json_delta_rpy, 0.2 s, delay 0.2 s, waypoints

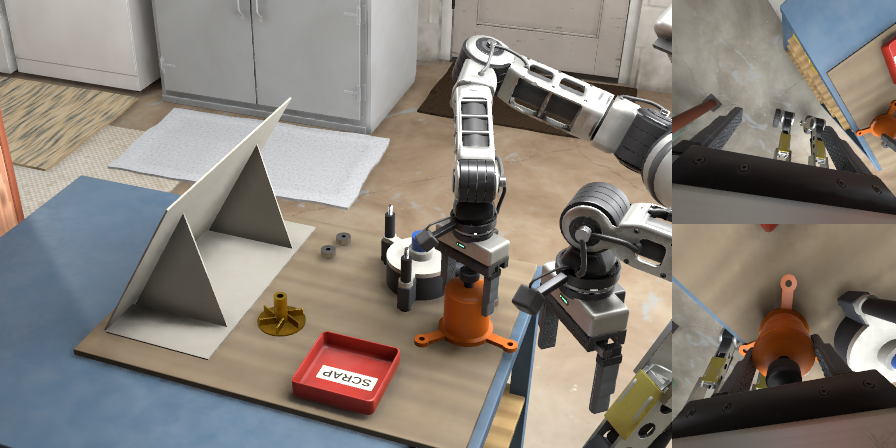R 392 -150 80, 0 0 -100, 40 -92 0, 72. L 434 213 233, 0 0 -100, 0 -100 0, 110. Base. Camera 949 947 963, -25 -81 -52, -95 30 -1

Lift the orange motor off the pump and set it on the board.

{"right": {"position": {"x": 0.0, "y": -0.1, "z": -1.0}, "rotation": {"roll": -0.2, "pitch": 0.0, "yaw": 0.0}, "grip": 0.87}, "left": {"position": {"x": -0.7, "y": 0.9, "z": 0.4}}, "base": {"forward": 0.5, "left": 0.0, "turn_left": 0.0}}
